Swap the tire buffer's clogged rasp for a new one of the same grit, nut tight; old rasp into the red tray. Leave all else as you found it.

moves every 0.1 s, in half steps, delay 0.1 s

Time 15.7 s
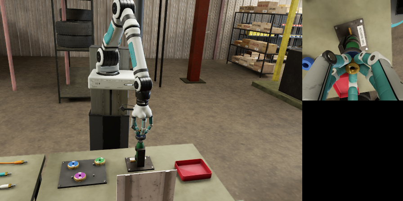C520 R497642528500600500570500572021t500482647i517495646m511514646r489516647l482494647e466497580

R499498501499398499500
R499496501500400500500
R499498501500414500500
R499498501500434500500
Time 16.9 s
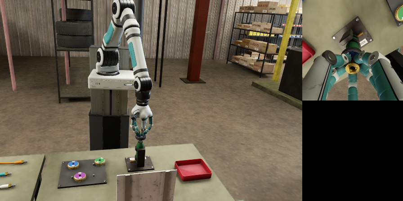C520 R497641528500600500479500598023t500481647i518494647m512515647r488517648l481494648e466497580

R499498501500514500500t500499499i500500499m500501499r499500499
R499498501500528500500i500500499r499500499l499500499
R497498503500544500500t500497499i502499499m501502499r498502499l497499499
R497498503500570500500t500495500i505498500m502504500r497504500l495498500
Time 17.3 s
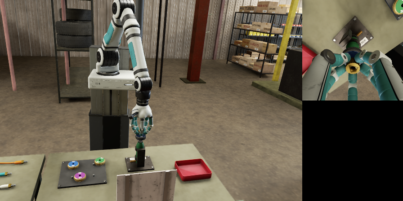C520 R497642528500600500500500600027t500480646i519494646m513517646r487518647l480494647e466497580

R497498503500592500500t500496500m502505500r498503500l496498500
R499498501500602500500m501503500r499501500l498499500
R499500501500604500500m500501500
R497500503500604500500
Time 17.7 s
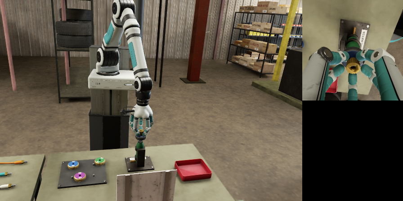C520 R497642528500600500568500573034t500476647i524492647m515520646r485521647l476492647e466497580

R497498503500604500500
R497498503500604500500
R499498501500606500500
R499498501500606500500
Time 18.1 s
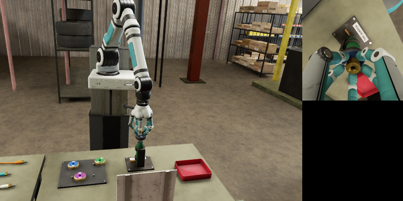C520 R497642528500600500600500501034t500476646i524492647m515520646r485520647l476492647e466497580

R497498503500604500500
R497500503499604499500
R497500503499604499500
R497498503500604500500
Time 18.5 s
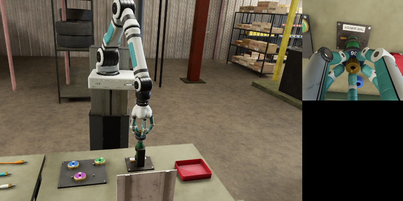C520 R497642528500600500570500429034t500476646i524492647m515520646r485520647l476492647e466497580

R499498501500604500500
R499498501500604500500
R497498503500604500500
R497498503500604500500
